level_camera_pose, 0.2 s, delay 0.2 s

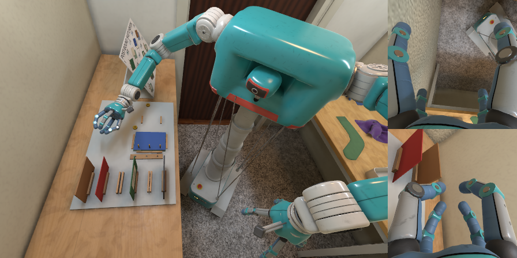R -290 632 438, -36 12 -92, -91 -25 33, 30, tips 0 -21 123, 22 0 123, 0 22 123, -22 0 123. L 268 495 75, 0 100 0, -87 0 49, 126, tips 0 73 123, 73 0 123, 0 -73 123, -73 0 123. Base. Camera 793, 11 79 60, 99 -13 0
R428658360464512408409475533030t500500500i500500500m500500500r500500500 L567624269500600500413500549126t500500500i500500500m500500500r500500500 B500500500

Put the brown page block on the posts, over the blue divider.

R417658347478522405411456510030
